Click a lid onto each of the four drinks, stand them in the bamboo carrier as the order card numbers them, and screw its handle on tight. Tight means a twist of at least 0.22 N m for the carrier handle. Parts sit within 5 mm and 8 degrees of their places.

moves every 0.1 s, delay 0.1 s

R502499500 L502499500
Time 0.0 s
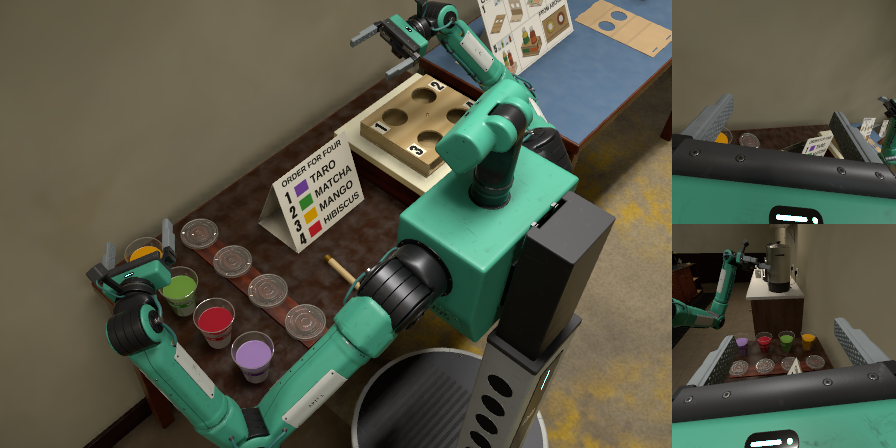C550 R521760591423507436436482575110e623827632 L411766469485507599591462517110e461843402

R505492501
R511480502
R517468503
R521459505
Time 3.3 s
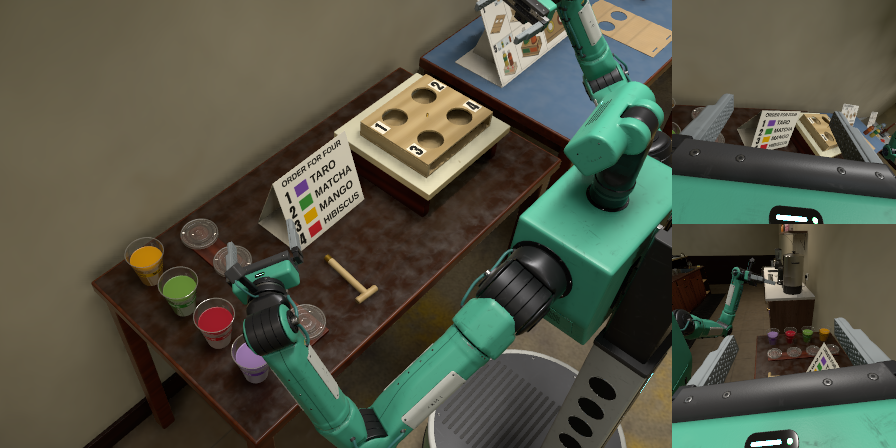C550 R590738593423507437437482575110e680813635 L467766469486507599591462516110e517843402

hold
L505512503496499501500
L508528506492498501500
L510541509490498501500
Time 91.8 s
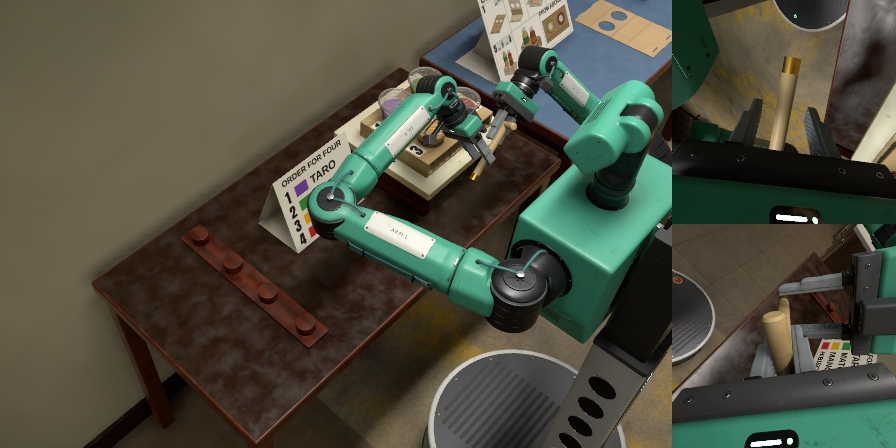C550 R596805572450554432426432501017e687842621 L591812562558579482456550574057e501788501

hold
L496494499e499491498
L490485502e498474495
L483475504e498462492
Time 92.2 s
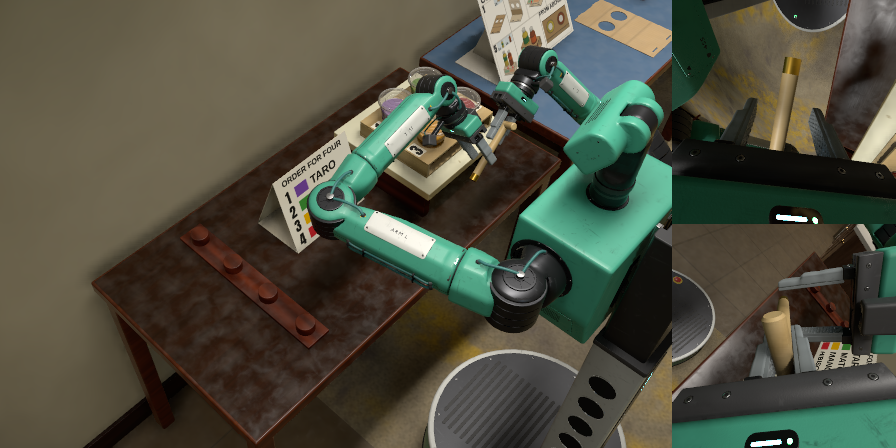C550 R596805572450554432426432501017e687842621 L590811562558579481456550574059e501786501

L477468506e498468491
R497496504501503498500 L475465506
R492491514503507493500 L476466505
R487484526506512488500 L477474499e499477490
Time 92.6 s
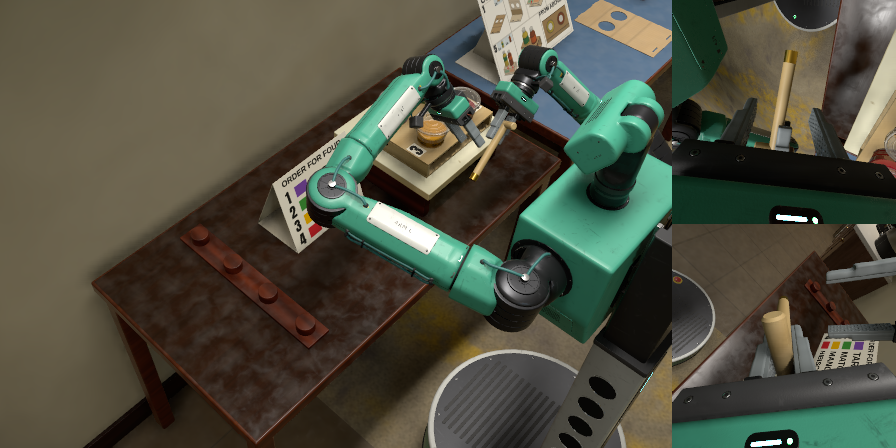C550 R595805573450555433426433502017e687841622 L581798565558579482455550574059e500773497

R482478534507516484500 L479485489e494480481
R480476537508518482500 L477491478
R480476538508519482500 L472493469
R481478539509519482500e481445518 L468493465e486490460
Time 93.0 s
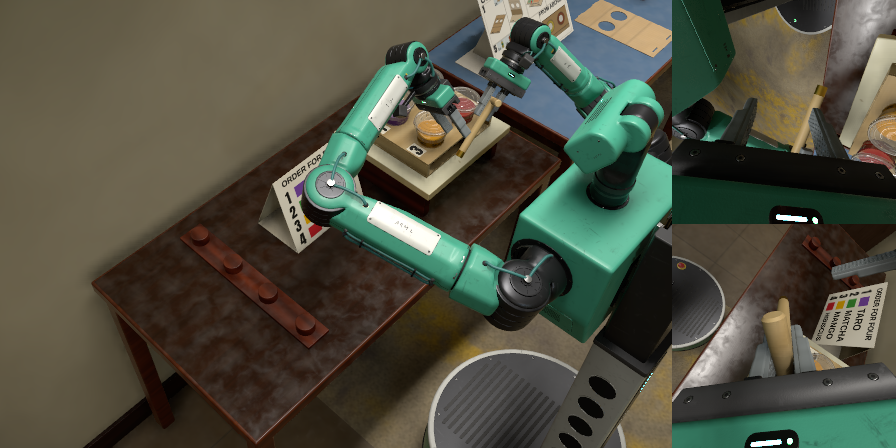C550 R587795589452574453413454516017e674819633 L569790560558579482455550574059e496766486

R482481539509519482500e490436515 L468493465e488488458
R484484540508519482500e493435511 L472492468
R484488541508519482500e490439506 L477494474
R483492541509519482500e485445501 L484496483
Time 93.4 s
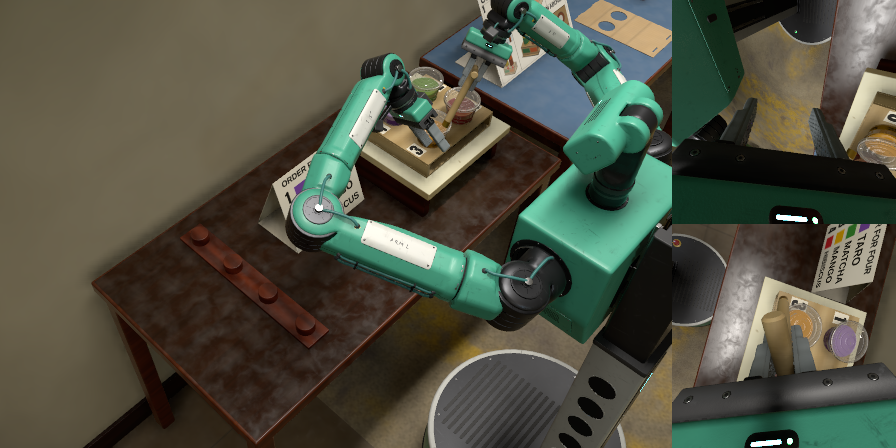C550 R580789604463588472410473534017e671798638 L557788547559579482455550574059e492763472

R483496540509519482500e481452498 L493497492
R485507539508518482500e481459496
R486520537508517482500e481466494
R488526531507514485500e483470493
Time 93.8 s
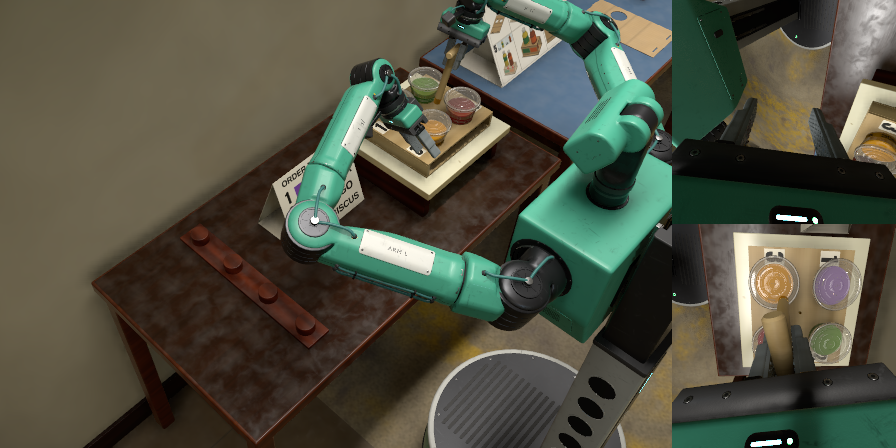C550 R573788622484598491418492556017e664776637 L553787543558579482455550574059e491763467

R492527521505510490500e488481495
R496520511503506495500e492494498
R499510504502502498500e495499499
hold
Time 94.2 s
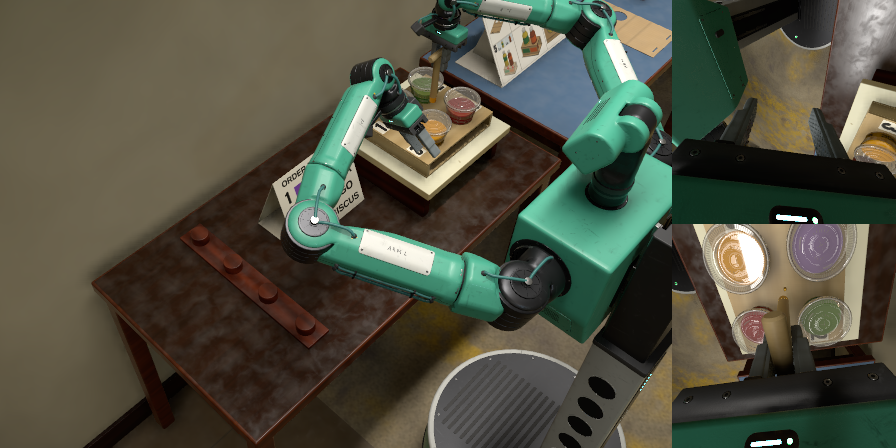C550 R568799633500600500428500569017e659767635 L553787543558579482455550574059e491763467

hold
hold
hold
hold
L501500500
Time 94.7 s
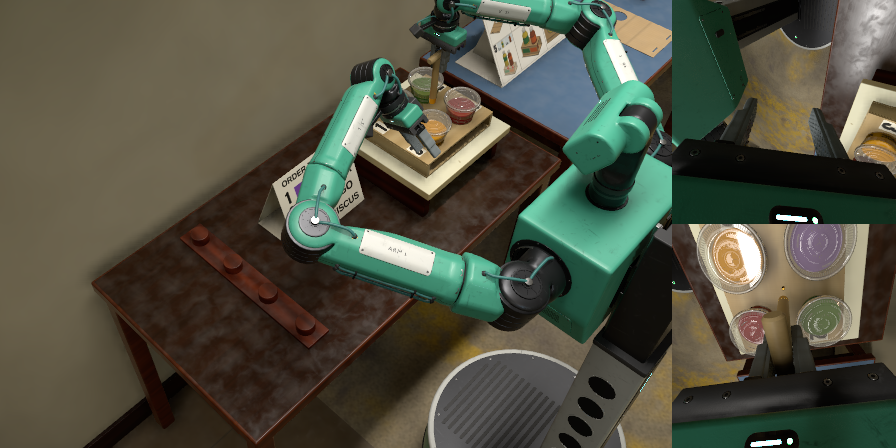C550 R568799633500600500428500569017e659767635 L553787543558579482455550574059e491763467

hold
hold
hold
R499503497
R497507496
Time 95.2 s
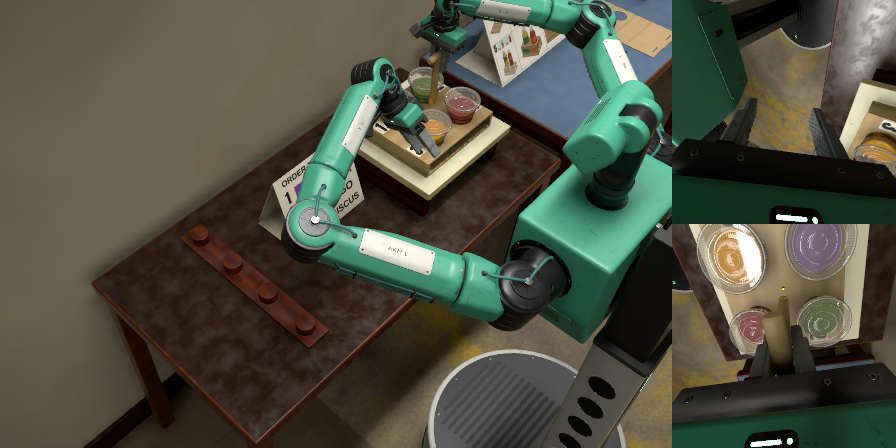C550 R568799633500600500428500569017e659767635 L553787543558579481455550574059e491763467

R497509496
R497509497
R497509497
R497508497
